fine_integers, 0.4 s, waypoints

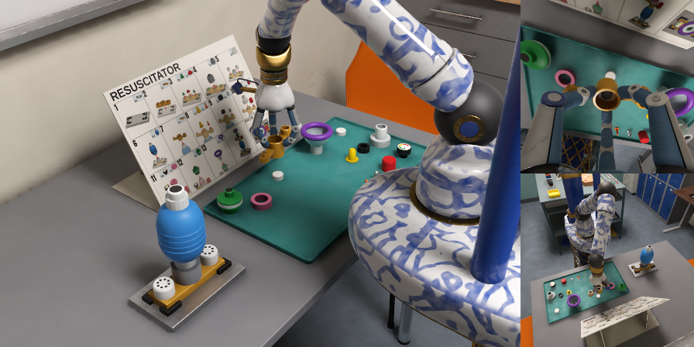R 520 -65 118, 1 0 -100, -25 -97 0, 35, tips 0 -26 146, 21 13 146, -23 12 145. Base. Camera -248 896 833, 54 -64 -55, -78 -63 -3
51976,-6531,11809,31163,-3884,144,3534,0,-2617,14572,2116,1331,14568,-2275,1223,14549,0,0,0

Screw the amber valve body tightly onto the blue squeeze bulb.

51271,-3472,17700,29858,9532,136,2044,0,-328,13522,-566,-384,12874,578,-387,12851,-4,-2,2
